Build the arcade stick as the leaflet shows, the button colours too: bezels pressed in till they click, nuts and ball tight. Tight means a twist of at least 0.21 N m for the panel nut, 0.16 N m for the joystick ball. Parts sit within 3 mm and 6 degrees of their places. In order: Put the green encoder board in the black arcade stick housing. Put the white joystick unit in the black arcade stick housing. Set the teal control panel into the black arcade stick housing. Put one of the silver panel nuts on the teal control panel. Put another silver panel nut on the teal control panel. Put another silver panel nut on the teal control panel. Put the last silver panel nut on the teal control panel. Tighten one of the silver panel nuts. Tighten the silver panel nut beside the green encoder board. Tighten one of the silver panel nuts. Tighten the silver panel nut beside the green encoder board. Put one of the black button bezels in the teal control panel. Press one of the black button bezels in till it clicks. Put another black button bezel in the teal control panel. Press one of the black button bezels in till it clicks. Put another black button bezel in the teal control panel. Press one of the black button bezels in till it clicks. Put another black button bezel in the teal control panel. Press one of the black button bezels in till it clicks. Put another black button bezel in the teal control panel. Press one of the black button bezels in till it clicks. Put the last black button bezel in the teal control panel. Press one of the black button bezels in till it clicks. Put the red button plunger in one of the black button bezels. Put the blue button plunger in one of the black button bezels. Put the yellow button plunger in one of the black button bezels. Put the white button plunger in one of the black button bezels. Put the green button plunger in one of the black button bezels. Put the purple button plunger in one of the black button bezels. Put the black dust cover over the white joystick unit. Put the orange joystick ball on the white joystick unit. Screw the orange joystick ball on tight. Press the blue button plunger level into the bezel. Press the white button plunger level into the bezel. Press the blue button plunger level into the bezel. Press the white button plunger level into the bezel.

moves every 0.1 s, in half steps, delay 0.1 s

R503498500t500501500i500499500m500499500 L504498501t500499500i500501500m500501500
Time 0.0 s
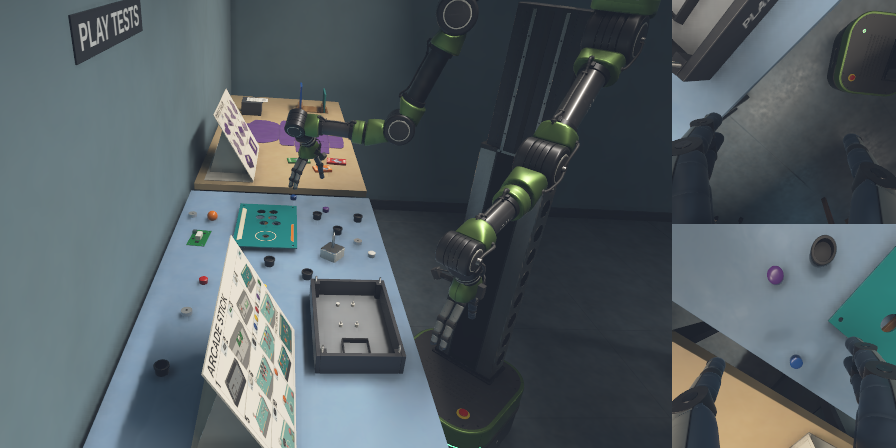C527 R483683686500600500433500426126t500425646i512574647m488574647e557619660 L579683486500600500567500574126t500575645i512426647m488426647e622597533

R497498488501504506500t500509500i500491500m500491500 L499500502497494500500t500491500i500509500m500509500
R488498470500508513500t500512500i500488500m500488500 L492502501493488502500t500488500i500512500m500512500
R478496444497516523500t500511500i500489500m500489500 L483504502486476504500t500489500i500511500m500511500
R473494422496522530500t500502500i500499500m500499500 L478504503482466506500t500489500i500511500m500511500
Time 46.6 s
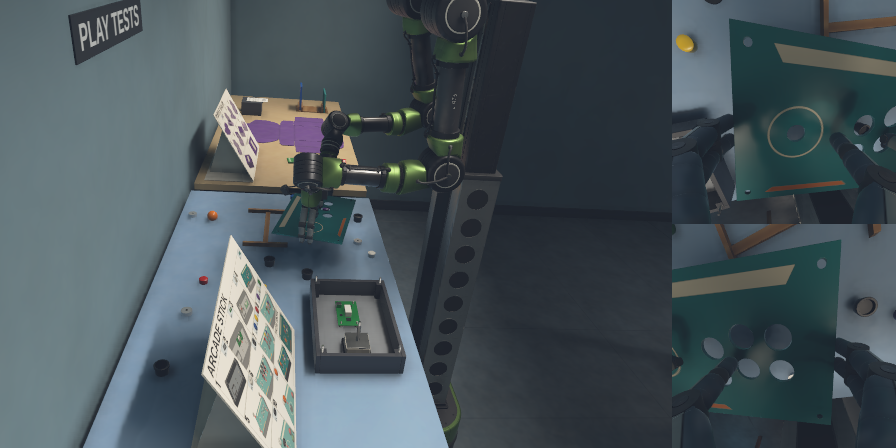C527 R499672622497599484516517597102t500440645i512559647m488559647e581611684 L491671573502599517515483597102t500560646i512441646m488441646e572616562

hold
hold
Li500507502
Rm500493500 L506498502
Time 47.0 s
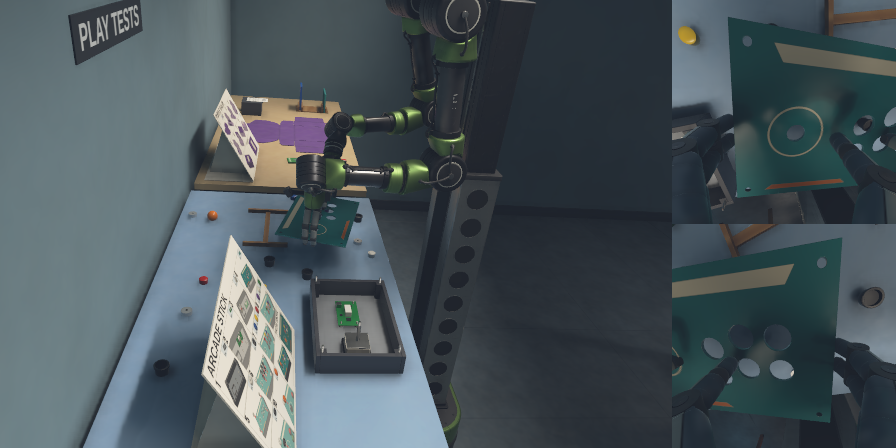C527 R502672620497599483516517597102t500440645i512559647m488559647e582611686 L493671572503598517516483597102t500560646i512440646m488440647e573616563

hold
Rm500494500 Lt500497500m500508501
Lt500490501
hold
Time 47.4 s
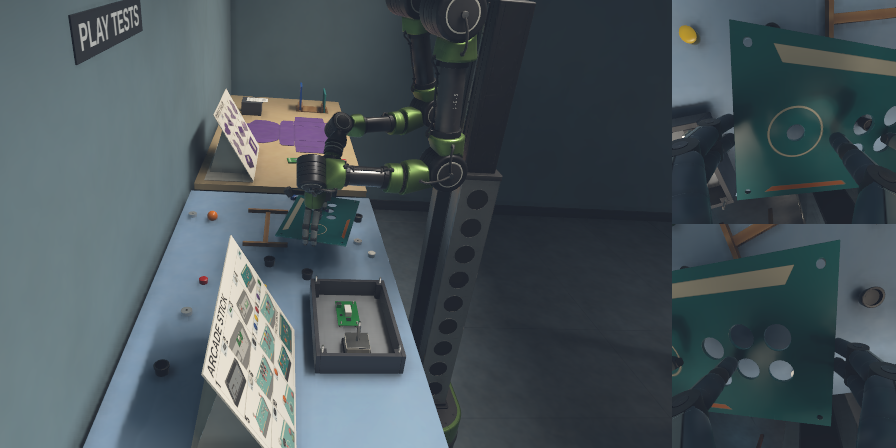C527 R502672620497598483516517597102t500440645i512558647m488558646e582611686 L494671571503599517516483597101t500558646i512440647m488440647e573616563

Lt500490501
Ri500494501 Lt500490501
Lt500490500
Ri500495501 Lt500490500
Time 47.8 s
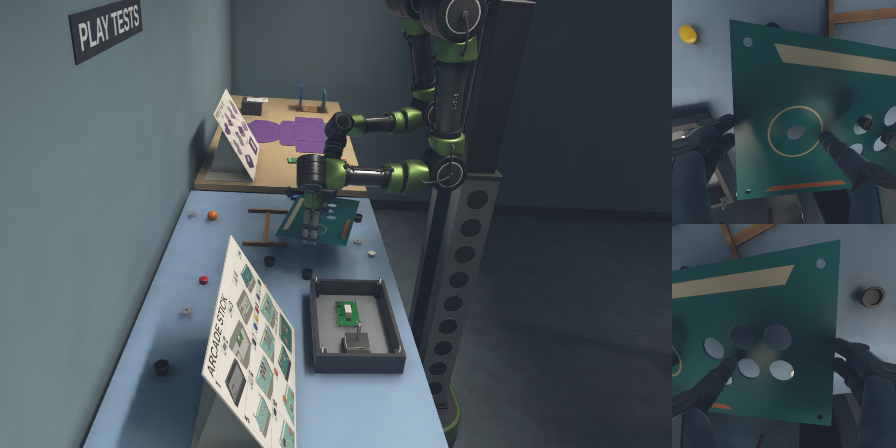C527 R502672620497598483516517597102t500440645i512559647m488559646e582611686 L494671571503599517516483597087t500544647i512441647m488441647e573616563

Lt500490500
Lt500490499
Rm500494501
hold
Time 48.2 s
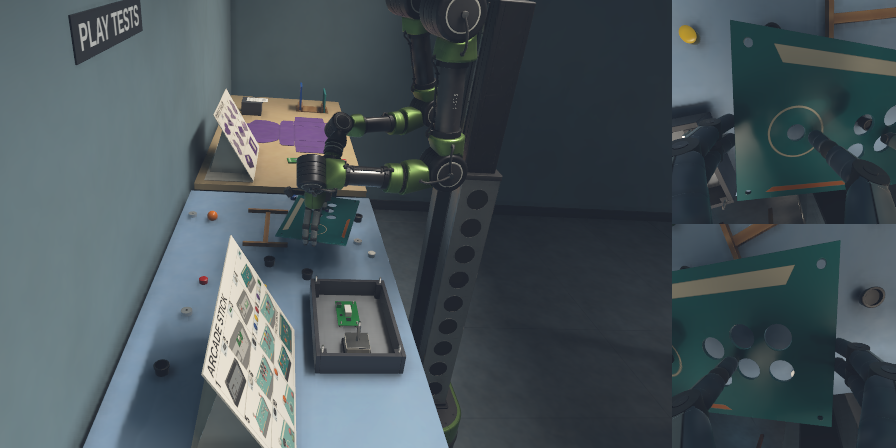C527 R502672620497598483516517597102t500440645i512559647m488559646e582611686 L494671572503599517516483597075t500533646i512441647m488441647e573616563

Ri500494500
Rm500494501
hold
hold
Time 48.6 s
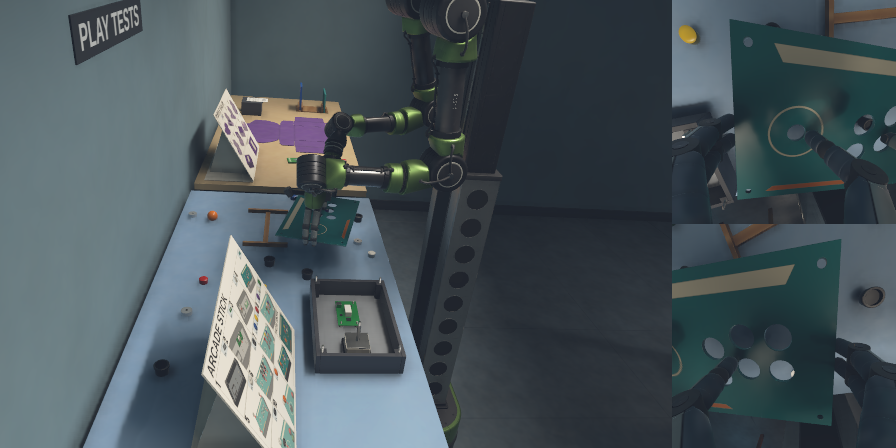C527 R502672620497598483516517597102t500440645i512559646m488559646e582611686 L494671572503599517516483597074t500532646i512441647m488441647e573616563

B500501501
Ri500494501 B502507506
L503500502 B506517513
B510528522
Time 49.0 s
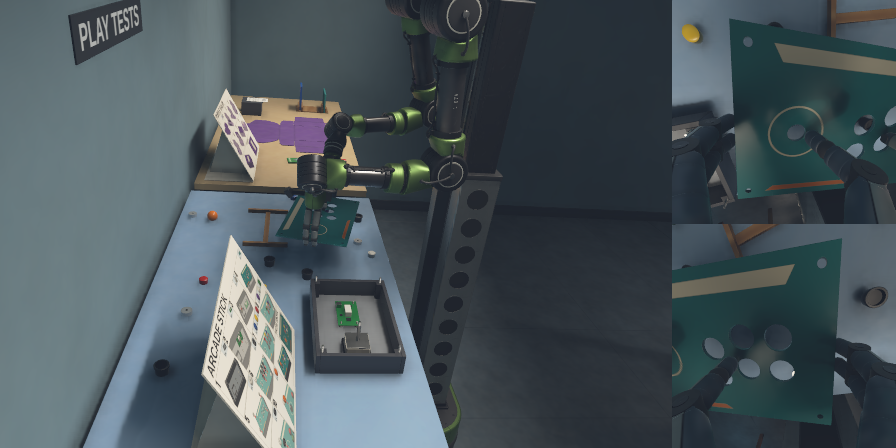C527 R501672617497598482514518597102t500440645i512559646m488559646e581611683 L494671568502599516514483598074t500532646i512441647m488441647e574616560

B513538531
B515548539
B517556544
Ri500494502m500494502 B518562549
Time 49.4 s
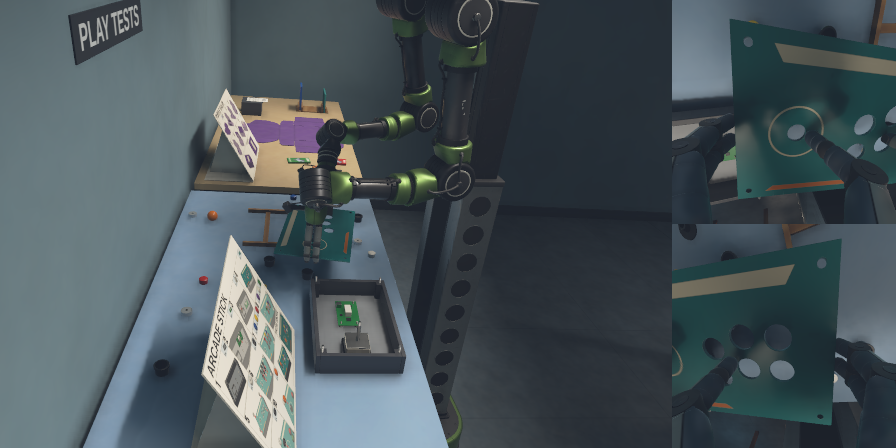C527 R498672594499598482506518598102t500440645i512559646m488559646e573611671 L495671545501599517506483598074t500532646i512441647m488441647e575616547

B519566553
B520568555
B520568555
B520566553
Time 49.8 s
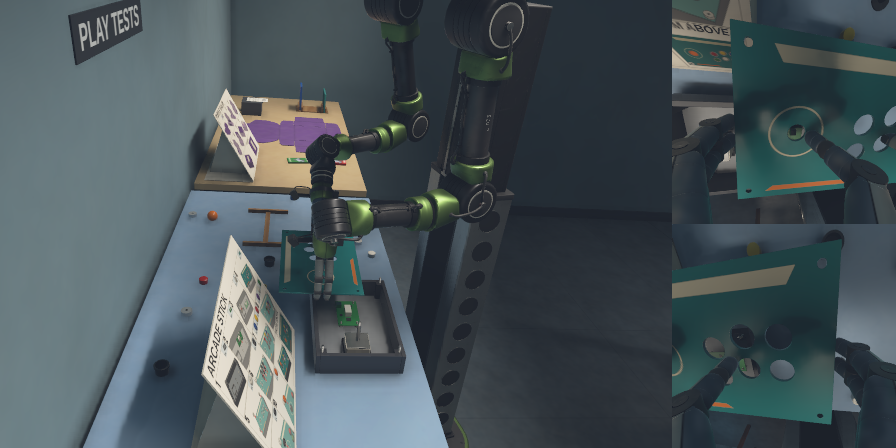C527 R498672549502598483489517598103t500440645i512559647m488560647e558610635 L503672500498599517489483598074t500532646i512441647m488441647e582616514

Rm500493501 B519563551
Rm500493500 B517558546
Ri500493500 B515551541
B513542534
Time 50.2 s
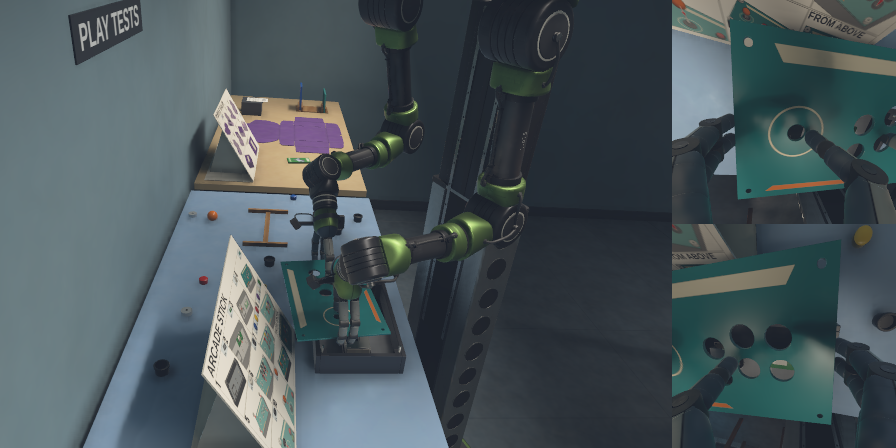C527 R502672518504599484478517596102t500440645i512559647m488559647e552611613 L513672470496598517477482596074t500532646i512441647m488441647e589616496

B511532526
B507521517
B503510508
Ri500494501
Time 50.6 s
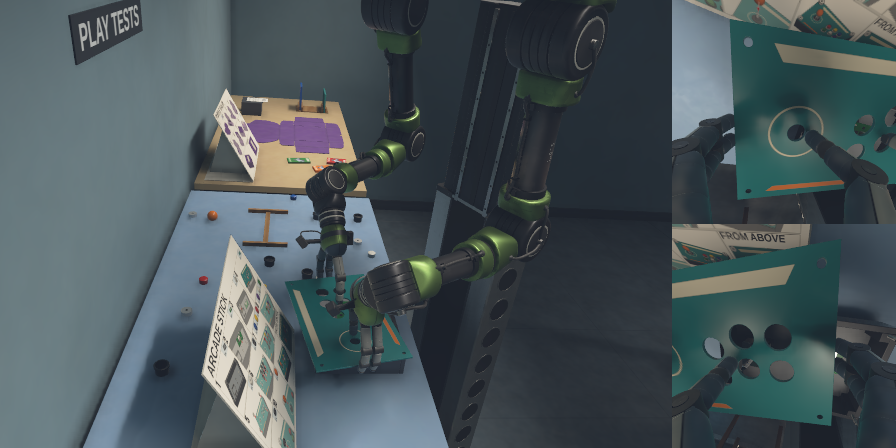C527 R507672500505599484471517594102t500440645i512559646m488559647e550610596 L521672453495598517471482594074t500532646i512441647m488441647e597616482

hold
Rm500494501
hold
hold
